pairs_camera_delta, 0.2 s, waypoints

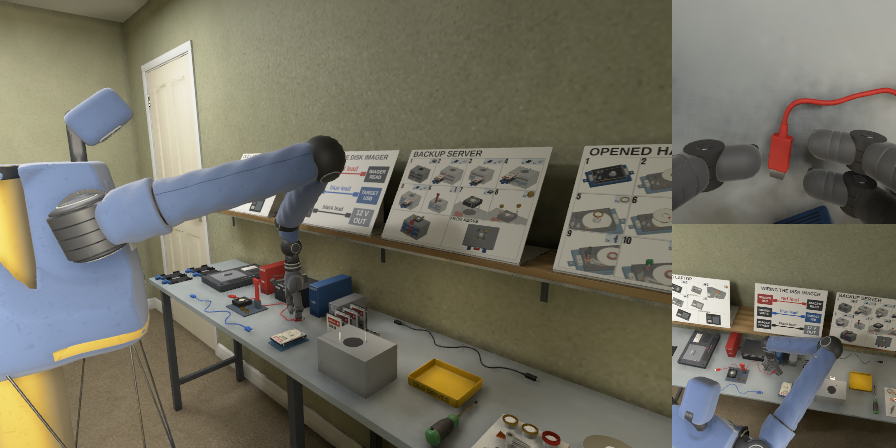R -147 338 1460, 5 98 19, -27 -17 95, 29, tips 0 -27 159, 15 25 160, -15 25 160. Base. Camera 621, -3 -98 -18

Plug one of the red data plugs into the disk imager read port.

position x=+0 y=+22 z=+2 rotation rx=-0.1 ry=-2.4 rz=-0.9 grip=+1 thumb thumb_x=+0 thumb_y=+0 thumb_z=+0 index index_x=+0 index_y=+1 index_z=+0 middle middle_x=+0 middle_y=+0 middle_z=+0 | base forward=+0 left=+0 turn_left=+0.0
